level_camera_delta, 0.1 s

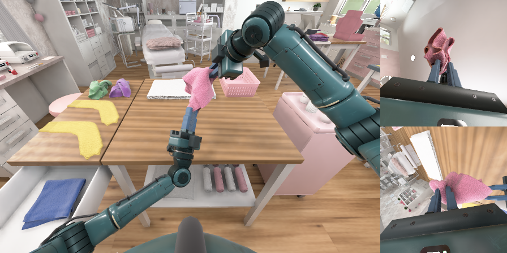R 74 180 490, -32 68 67, 1 70 -71, 13. L 5 289 418, 19 -67 72, -61 -66 -45, 18. Base. Head 0 40. Camera 1281, 0 64 77, 100 0 0

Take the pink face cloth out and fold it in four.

R500500500500500500494 L499512492 B500500500
